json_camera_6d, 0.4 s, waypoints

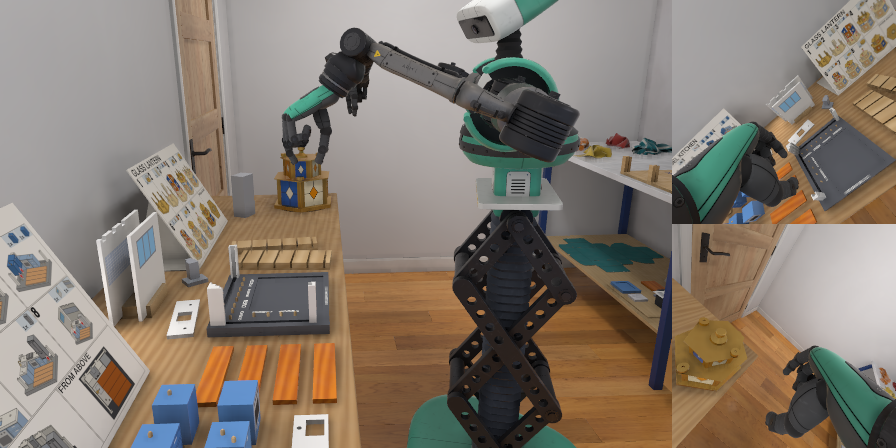R 55 -376 1801, 2 95 30, -17 -29 94, 40, tips 15 9 124, 15 84 125, 6 44 74, -10 40 66, -22 38 59. L -56 -126 1021, 3 96 29, 100 0 -8, 19, tips 15 -23 124, 15 -70 125, 7 -44 74, -10 -40 66, -21 -39 59. Base. Camera 513, -2 -96 -30
{"right": {"position": [0.055, -0.376, 1.801], "rotation": [-0.985, 0.067, -0.157, -0.170, -0.291, 0.942], "gripper": 0.040, "thumb": [0.015, 0.009, 0.124], "index": [0.015, 0.084, 0.125], "middle": [0.006, 0.044, 0.074], "ring": [-0.010, 0.040, 0.066], "little": [-0.022, 0.038, 0.059]}, "left": {"position": [-0.056, -0.126, 1.021], "rotation": [0.075, -0.295, 0.952, 0.997, -0.005, -0.080], "gripper": 0.019, "thumb": [0.015, -0.023, 0.124], "index": [0.015, -0.070, 0.125], "middle": [0.007, -0.044, 0.074], "ring": [-0.010, -0.040, 0.066], "little": [-0.021, -0.039, 0.059]}, "base": [0.000, 0.000, 0.000]}

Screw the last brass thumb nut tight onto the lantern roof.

{"done": true}
